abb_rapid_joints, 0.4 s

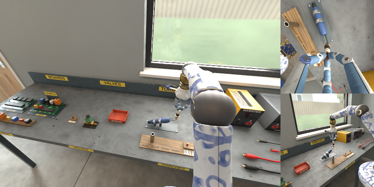R joints -9 32 -11 73 6 76 49, 587 20 202, -1 0 -100, 63 -78 0, 5, tips 0 -11 146, 9 5 146, -9 5 146. Torso joints 471. Base. Camera 25 166 710, 78 14 -60, 17 -99 0
MoveAbsJ [-9.5,32.1,-11.4,72.8,6.0,76.4,49.3], vmax, fine, tool0;
g_MoveTo 5.1;
Set_thumb [0.0,-11.2,145.9];
Set_index [9.1,4.9,146.3];
Set_middle [-8.9,4.9,146.4];
Set_torso [471.1];
Set_base [0.0,0.0,0.0];

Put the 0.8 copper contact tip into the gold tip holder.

MoveAbsJ [-15.8,33.0,-21.7,73.0,11.7,76.8,97.0], vmax, fine, tool0;
g_MoveTo 0.0;
Set_thumb [0.0,-3.3,142.2];
Set_index [-0.3,-0.6,140.9];
Set_middle [-0.7,-1.3,141.4];
Set_base [-0.1,0.0,0.0];
